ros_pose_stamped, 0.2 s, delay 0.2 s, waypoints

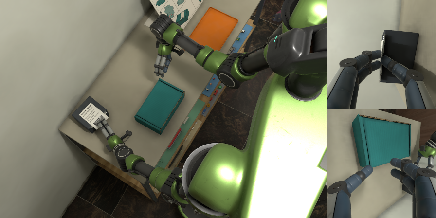R 522 -203 943, -19 60 -78, -2 79 61, 33, tips 0 -25 145, 12 25 147, -12 25 147. L 638 125 876, 92 -39 0, 0 0 -100, 0, tips 0 7 145, 12 -7 146, -12 -7 146. Base. Camera 83 360 2325, 23 -28 -93, -84 -54 -5
right_pose: {position: {x: 0.5224, y: -0.2033, z: 0.9432}, orientation: {x: 0.040, y: -0.943, z: -0.319, w: 0.086}}
right_gripper: {position: 0.0328}
right_thumb: {thumb_x: 0.0000, thumb_y: -0.0253, thumb_z: 0.1454}
right_index: {index_x: 0.0115, index_y: 0.0247, index_z: 0.1467}
right_middle: {middle_x: -0.0115, middle_y: 0.0245, middle_z: 0.1470}
left_pose: {position: {x: 0.6383, y: 0.1245, z: 0.8757}, orientation: {x: -0.393, y: 0.588, z: -0.589, w: 0.392}}
left_gripper: {position: 0.0000}
left_thumb: {thumb_x: 0.0000, thumb_y: 0.0070, thumb_z: 0.1448}
left_index: {index_x: 0.0115, index_y: -0.0071, index_z: 0.1459}
left_middle: {middle_x: -0.0115, middle_y: -0.0068, middle_z: 0.1463}
base: {forward: 0.0000, left: 0.0000, turn_left: 0.000}

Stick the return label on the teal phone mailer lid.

right_pose: {position: {x: 0.5222, y: -0.2033, z: 0.9432}, orientation: {x: 0.040, y: -0.943, z: -0.319, w: 0.086}}
right_gripper: {position: 0.0338}
right_thumb: {thumb_x: 0.0000, thumb_y: -0.0256, thumb_z: 0.1455}
right_index: {index_x: 0.0115, index_y: 0.0248, index_z: 0.1467}
right_middle: {middle_x: -0.0115, middle_y: 0.0249, middle_z: 0.1462}
left_pose: {position: {x: 0.6374, y: 0.1248, z: 0.8757}, orientation: {x: -0.395, y: 0.589, z: -0.586, w: 0.392}}
left_gripper: {position: 0.0002}
left_thumb: {thumb_x: 0.0000, thumb_y: -0.0020, thumb_z: 0.1406}
left_index: {index_x: 0.0115, index_y: -0.0016, index_z: 0.1438}
left_middle: {middle_x: -0.0115, middle_y: -0.0004, middle_z: 0.1431}
base: {forward: 0.0001, left: 0.0006, turn_left: 0.000}
